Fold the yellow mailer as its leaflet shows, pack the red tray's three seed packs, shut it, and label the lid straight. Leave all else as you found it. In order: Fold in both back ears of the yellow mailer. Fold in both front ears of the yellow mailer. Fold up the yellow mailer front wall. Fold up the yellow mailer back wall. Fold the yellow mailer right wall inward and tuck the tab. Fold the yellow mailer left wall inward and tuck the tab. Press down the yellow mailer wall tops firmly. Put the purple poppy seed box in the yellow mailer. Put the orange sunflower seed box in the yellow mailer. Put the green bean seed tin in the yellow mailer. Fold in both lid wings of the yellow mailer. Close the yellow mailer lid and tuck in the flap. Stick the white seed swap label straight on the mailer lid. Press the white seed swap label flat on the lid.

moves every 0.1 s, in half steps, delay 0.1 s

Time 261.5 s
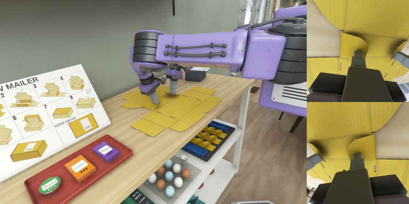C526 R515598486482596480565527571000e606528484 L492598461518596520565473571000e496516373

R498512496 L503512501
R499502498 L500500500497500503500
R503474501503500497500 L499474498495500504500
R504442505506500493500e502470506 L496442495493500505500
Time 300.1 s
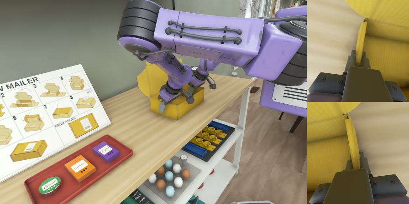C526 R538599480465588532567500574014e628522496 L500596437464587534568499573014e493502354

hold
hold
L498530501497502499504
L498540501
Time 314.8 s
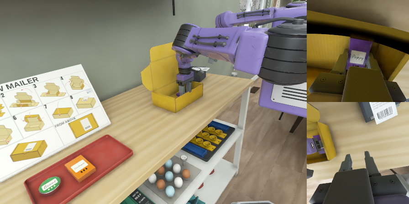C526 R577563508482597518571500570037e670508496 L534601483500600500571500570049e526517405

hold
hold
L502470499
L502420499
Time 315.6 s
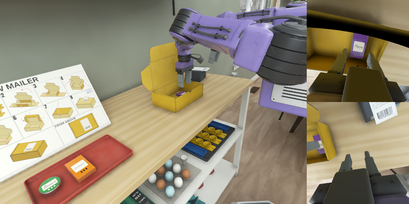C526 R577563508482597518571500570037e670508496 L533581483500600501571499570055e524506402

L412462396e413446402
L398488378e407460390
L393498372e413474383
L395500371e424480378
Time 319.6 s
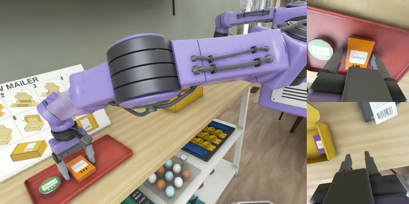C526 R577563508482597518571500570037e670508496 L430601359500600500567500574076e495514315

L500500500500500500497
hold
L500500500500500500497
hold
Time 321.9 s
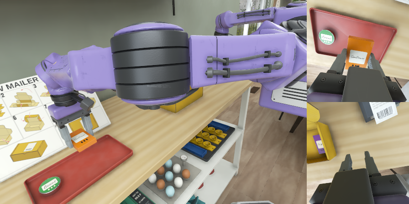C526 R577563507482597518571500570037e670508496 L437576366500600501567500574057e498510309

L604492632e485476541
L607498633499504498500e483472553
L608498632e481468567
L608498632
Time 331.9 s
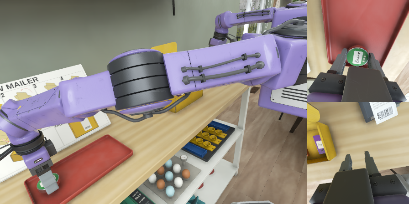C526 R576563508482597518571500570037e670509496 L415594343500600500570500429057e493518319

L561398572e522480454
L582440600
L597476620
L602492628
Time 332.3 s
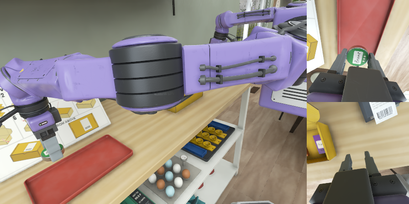C526 R577563507482597518571500570037e670508496 L423575352499600500570501429057e496514311

L605498629
L607498628
L607498628
L607500628e483486542
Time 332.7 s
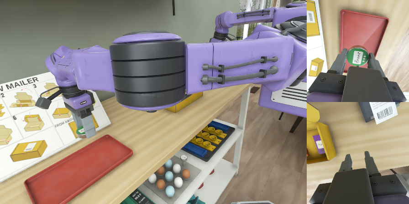C526 R577563508482597518571500570037e670508496 L440574373499600500571500429057e497512311

L608500630
L607500628
L607498628
L607498628
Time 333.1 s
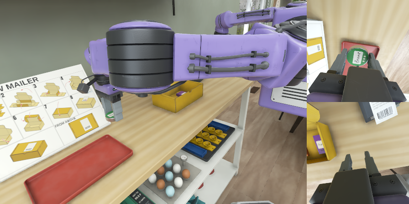C526 R576563507482597518571500570037e670508496 L460574397500600500571500429057e493507322

L607498628e486472595
L605500629e490478604
L605500629
L605500629
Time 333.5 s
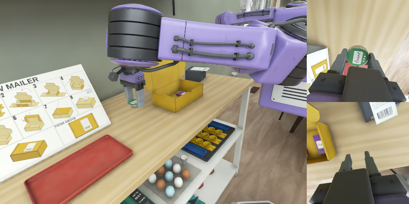C526 R577563508482597518571500570037e670508496 L478574418500600500571500429057e491503339

L607498628
L607498628e521488626
L606500627
L605500629
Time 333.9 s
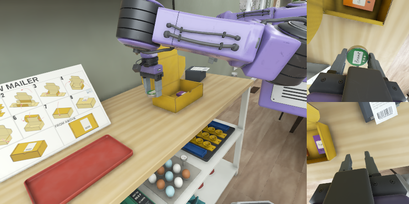C526 R576563508482597518571500570037e670508496 L494574437500600499571500429057e494499355

L605500629e553500630
L605500629e562508626
L600508623e568520619
L590522609e570528607
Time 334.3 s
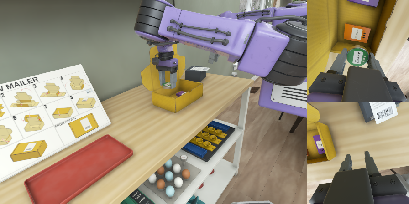C526 R576563508482597518571500570037e670508496 L511574458500600499571500429057e502500377

L563556577e552546580
L536590543
L511614515
L499618503
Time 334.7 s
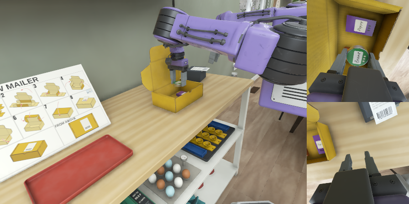C526 R577563508482597518571500570037e670509496 L524581472500600499570499429057e512506392

L497600499
L500574500
L500542500
hold
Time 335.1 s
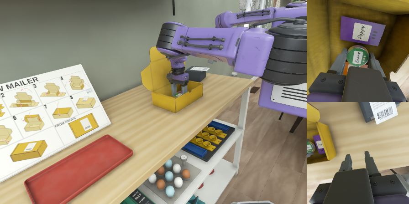C526 R576563508482597518571500570037e670509496 L524599473500600500571500429057e513515395

hold
hold
hold
hold
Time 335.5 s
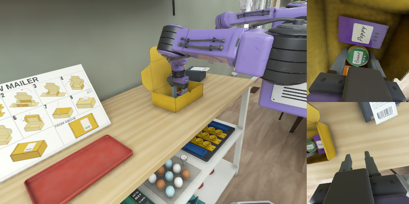C526 R576563508482597518571500570037e670509496 L524601473500600500571500429057e513516395

R486490508501478508500 L500500500500500500506
R470482515502454514500 L500490500
R457474521500436522500 L500446500e492478491
R453472522500430522500 L500394500e488450483
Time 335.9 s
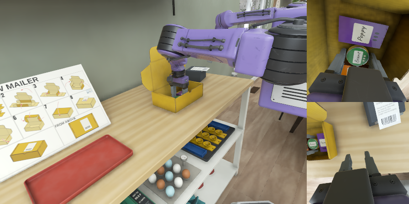C526 R573560509473595514556504583037e671510496 L524599473500600500571500429063e513515395

R456472523499430522500 L499352498e490424476
R455470521501428523500 L493342490501500497500e487422471
R457470521501428523500 L472360466509500490500
R457470521501428523500 L447384436516500482493
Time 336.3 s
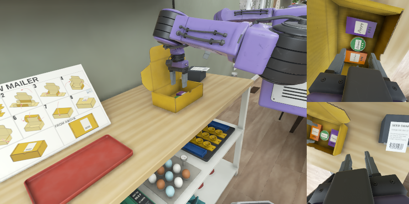C526 R566556513459591501522509597037e671511497 L524577472500600501571500429063e511505392

R456472519501428523500 L422412409522500475500
R455470517501428523500e455516511 L411430392527500471493e416496334
R457470516501428523500e444518511 L406438388529500470500e428516326
R458472520499430524500 L405440390529500470493e446530327
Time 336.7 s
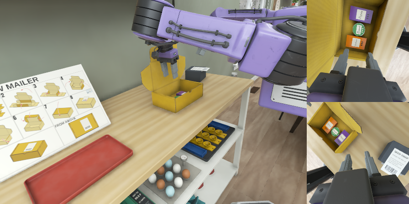C526 R559551516451585482479508598037e666513498 L511562458514598514571500429048e499499371

R458476520499430524500 L398438404530500468500
R451486519500432522500 L390436425532500467495
R432512509502440519500 L374434465534500464500
R418540500502454514500 L370440506533500466500
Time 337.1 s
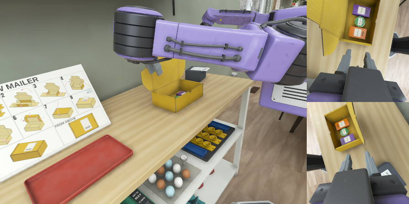C526 R552548520452579462442503581037e653515500 L494551443531590531571500429036e491504345

R433544496499474509500 L393478554529500470500
L429518584522500480500
R491510504501498502500 L470536573
R503500503
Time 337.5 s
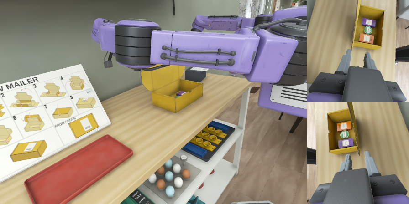C526 R541553519455576454429500571037e637518499 L477549451545577544570499429036e491508350

L501508513
hold
L497502499500500500500
hold
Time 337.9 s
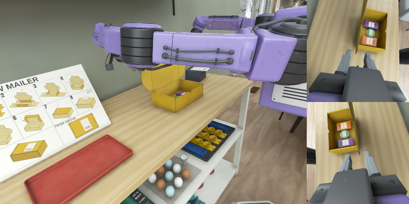C526 R542553519454576455429499571037e637518499 L477550454545577545571500429036e492510356

R501502502
hold
hold
hold
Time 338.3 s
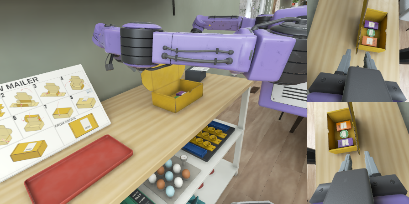C526 R542553519454576455429499571037e637518499 L477550455546577545570500429036e492510356

R499498498 L499498498
hold
hold
hold
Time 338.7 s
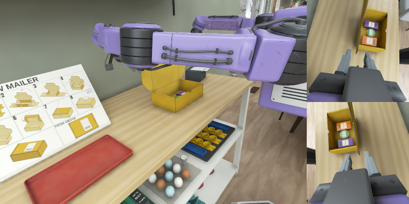C526 R542553519454576455429500571037e637518499 L477550455546577545570500429036e492510356

hold
R492516491 L510516509e499514503
R481534480500500500497 L519534520500500500496
R472548471 L530550529
R472548471 L530548531
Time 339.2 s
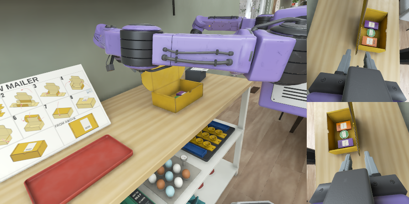C526 R541555518454576455429499571033e637519499 L478552456546577545570500429035e491512356

R481534480 L522536521
hold
hold
R501500497500500500467 L502500499500500500467
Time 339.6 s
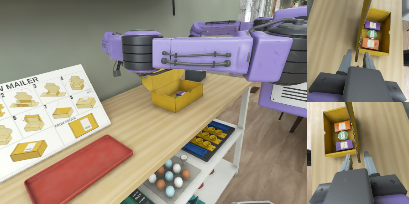C526 R537562514454576455429500571034e635521498 L482559460546577545570500429032e492514359

hold
hold
hold
hold
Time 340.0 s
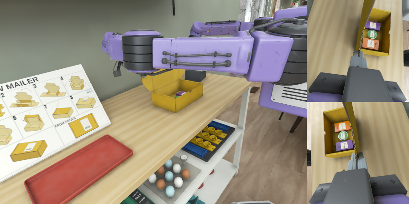C526 R537562514454576455429500571006e635521498 L482559460546577545570500429002e492514359

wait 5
R505500496500516500500e533504506 L505500496500484500500
R509500490500532500500 L509500492500470500500
R513500484500544500500 L515500489500456500500
R514500481500548500500 L519500488499452498500
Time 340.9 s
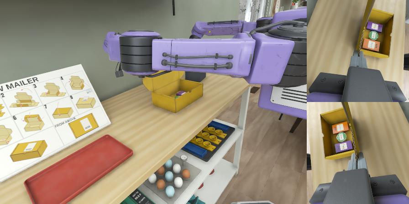C526 R538562513448577462440499580006e643521500 L483559459539577551579501439002e491513352

R510500483500548500500 L518500490499450498500
R507500482500548500500e560490503 L518500492499452498500
R507500480500548500500e555492501 L518500492499452498500
R506500478500548500500 L519500494499452498500e504470464
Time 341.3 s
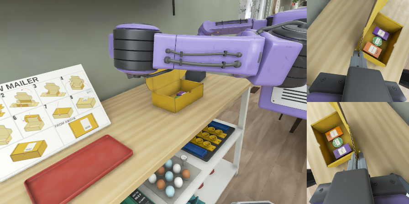C526 R539562510441577476462500592006e651519500 L485559457525577559592500461002e490510344

R504500479500550500500 L520500496500452500500e505470472
R504500479500550500500 L521500498500452500500
R502500480500548500500 L522500500499452498500
R500500478500548500500 L520500502499452498500
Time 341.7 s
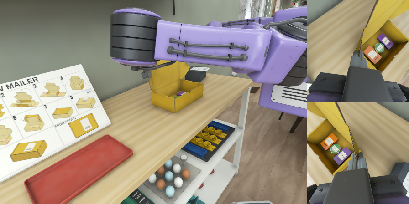C526 R540562507436577494490500599007e658517500 L489559456507576564599501489002e491505338

R498500479500548500500 L520498502499452498500
R496500480500548500500 L521500504500454500500e511458521
R494500481500548500500e478484500 L519500505500454500500
R492502482500550500500e470490502 L520500507500452500500
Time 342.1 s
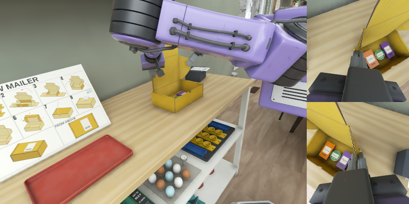C526 R540562503436576511517500598006e659513499 L492559456489576564598500517002e493497340

R492502482502550499500 L518500507500452500500
R490502482502550499500 L519500509500452500500
R490502482503548501500 L519500509503454501500
R491504480504548505500 L521502508503454503500
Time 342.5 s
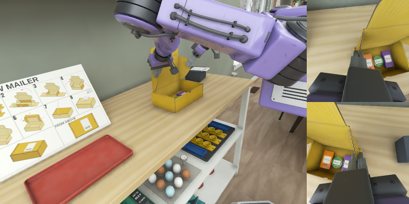C526 R539562500443576531548500588006e652510499 L495559457469576557588500548002e496489348

R493506479508546508500 L523504508509454505500
R495508478511546511500 L524506505512456508500
R501514478516538517500 L525512498519464514500e518490553
R506520478522530526500 L527518491524472520500e512502549
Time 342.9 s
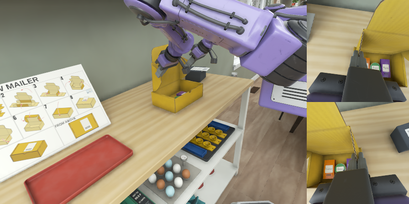C526 R538563496448572547567500574006e646509499 L499560458453571552574500567002e499485356

R512526477527520532500 L526524485531482526500e507512543
R515528478529512533500 L525526483532488530500e504522546
R516532480532506534500 L525530483533494532500e501534548
R516532482534504533500 L523532482534498533500e495550550
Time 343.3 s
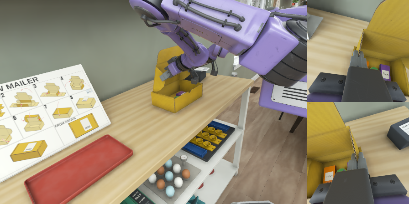C526 R540567492443554562575502566006e641512499 L503563455438554557567498575002e501486363

R515536485535502535500 L521536482535500535500e485580546
R516536487536500533500 L519536483533502536500e474608531
R515534489538490527500 L516534482526510537500e472610512
R515530494536484519500 L510530483519516535500
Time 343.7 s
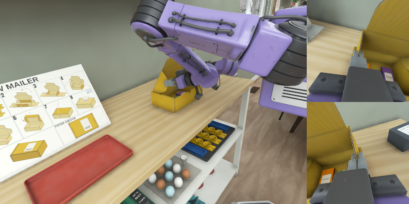C526 R543572490436528571575504566006e638521499 L507569452430528565567497574002e499498371

R513520499528486510500 L505520487511516526500
L503510492
hold
hold
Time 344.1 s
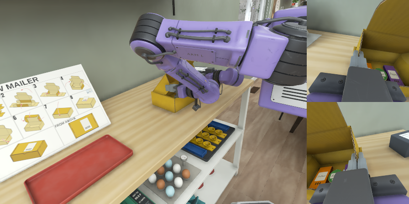C526 R545575489429514569570498572006e638525499 L507573450432514572573501569002e497508371

R500502500 L500500500500500500500
R500502500500500500500
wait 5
L499498503
hold
hold
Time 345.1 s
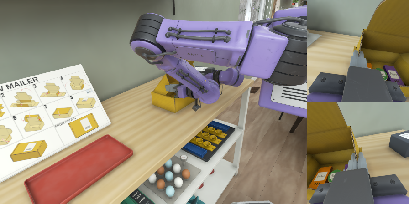C526 R545576489429514569570498572006e638525499 L507573450432514572573502569002e497508372

L500500500
hold
hold
L500500500500500500518
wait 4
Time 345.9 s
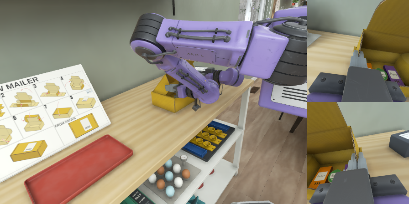C526 R545576489429514569570498572006e638525499 L507573450432514572573502569002e497508372

hold
L513494484494500496500
L537484458484500487500
L543474443472502481500
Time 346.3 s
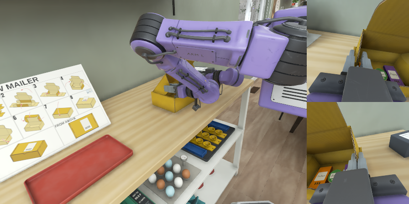C526 R545576489429514569570498572006e638525499 L508573450432514572573502569020e497508371

L526470448464506481500
L501470461459510485504
L484472472457512486500
L479474476455512487503
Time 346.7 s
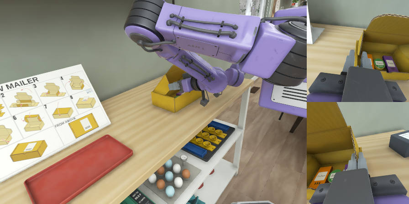C526 R545576489429514569570498572006e638525499 L512568441436534569575507566024e496497362

R500500500 L477474477455512487500
L480472478455514487504
L481470480455514487500
L482468484458516488504
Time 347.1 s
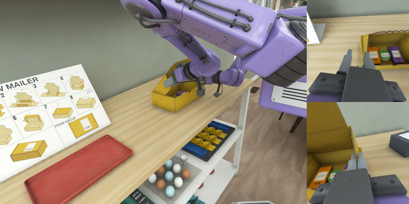C526 R545576489429514569570498572006e638525499 L508564437444555562580518557031e499484348

L485468489459520489500
L489466494459524491505
L492464501460526493500
L498464510464530496505
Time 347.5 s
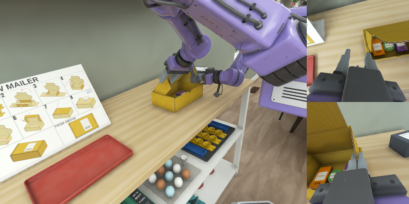C526 R545576489429514569570498572006e638525499 L506559435454573552587524543040e503477339

L501464517467534499500
L504464524470538500506
L508464529470538502500e500498520
L510464533472540501506e497502528
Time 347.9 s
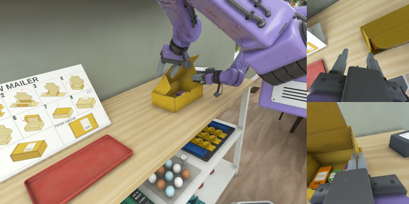C526 R545576489429514569570498572006e638525499 L506552437464583543593530521051e506473339

L510466535475540502500
L510464535475542502507
L510464535476542504500
L512464534475542502506
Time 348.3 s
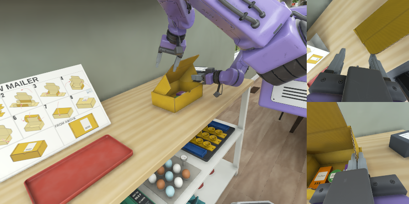C526 R545576489429514569570498572006e638525499 L507546443472589537595532494064e506473344

L510464535477540501500
L510464535477540501506
L510462535477540503500
L511462537477542503506e508506553
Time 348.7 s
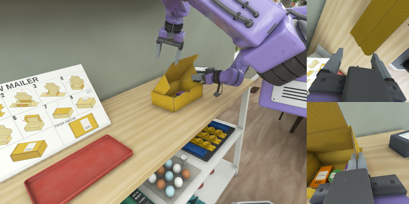C526 R545575489429514569570498571006e638525499 L509540448479593530589530467077e506473351

L511464537476542504500e509508557
L519468544477540501506
L531474558477538501500
L550488577483530501505
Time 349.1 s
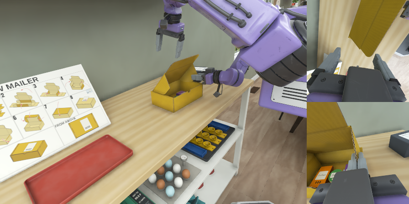C526 R545576489429514569570498572006e638525499 L511534455484596521578525442089e508474360

L567506591490518502500
L579522599496508502500e556520606
L585530603e561528607
L572528587
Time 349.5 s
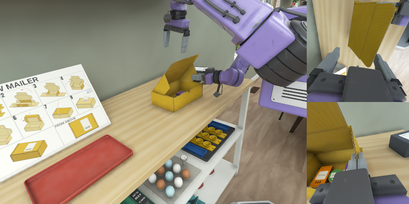C526 R545576489429514569570498572006e638526499 L521534468486598514569520430094e516475377

L545518555
hold
hold
hold
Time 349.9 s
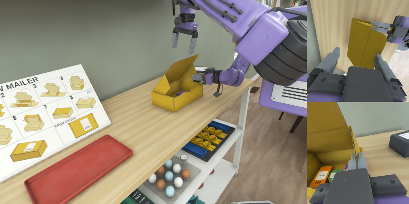C526 R545576489429514569570498572006e638525499 L531537480486598514568520430094e524479389

hold
hold
hold
L498512501500502500500
L496526500500504500500
